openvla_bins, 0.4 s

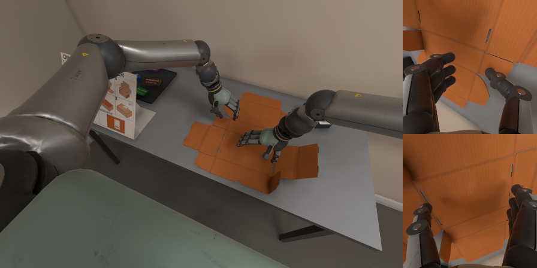R 224 64 687, -23 43 87, -84 -54 5, 126, tips 0 -76 145, 23 74 146, 0 74 147, -23 74 147. L 119 -87 779, 44 60 67, -86 7 50, 50, tips 0 35 145, 23 -32 147, 0 -32 147, -23 -32 147. Base. Head 24 54. Camera 690, 0 -58 -82

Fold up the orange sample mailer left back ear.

132 119 151 112 142 102 255 128 128 128 128 128 128 128 128 128 128 128 128 114 114 140 124 142 106 100 128 128 128 128 128 128 128 128 128 128 128 128 128 128 128 128 128
